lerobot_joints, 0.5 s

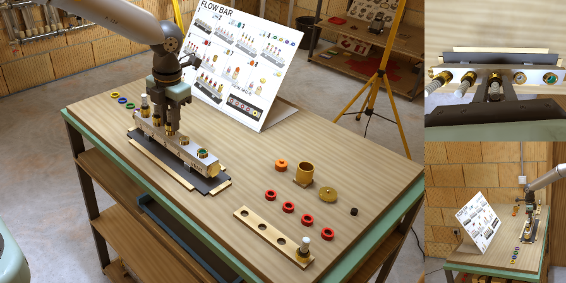R joints -32 33 -41 99 26 57 155, 559 16 122, 0 0 -100, 12 -99 0, 27. Torso joints 541. Base. Camera 84 -653 668, 55 59 -59, 74 -67 2
{"j1.pos": -31.9, "j2.pos": 33.4, "j3.pos": -40.9, "j4.pos": 99.3, "j5.pos": 25.5, "j6.pos": 57.1, "j7.pos": 154.5, "grip.pos": 24, "t1.pos": 541.5, "forward.pos": 0.0, "left.pos": 0.0, "turn_left.pos": 0.0}

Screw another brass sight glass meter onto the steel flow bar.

{"j1.pos": -33.5, "j2.pos": 34.3, "j3.pos": -43.4, "j4.pos": 99.4, "j5.pos": 27.4, "j6.pos": 57.6, "j7.pos": 164.3, "grip.pos": 0, "t1.pos": 541.4, "forward.pos": 0.0, "left.pos": 0.1, "turn_left.pos": 0.0}
